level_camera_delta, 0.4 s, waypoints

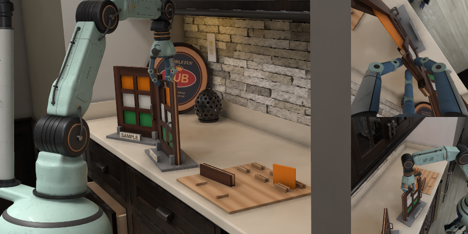R -58 332 2085, -1 100 -1, -70 0 72, 25, tips 0 -23 147, 19 10 148, -15 6 147. Base. Camera 615, -1 22 98, 100 5 0

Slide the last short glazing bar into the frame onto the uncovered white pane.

R501501501500500500476t500514495i482491490m514494492 B500501500
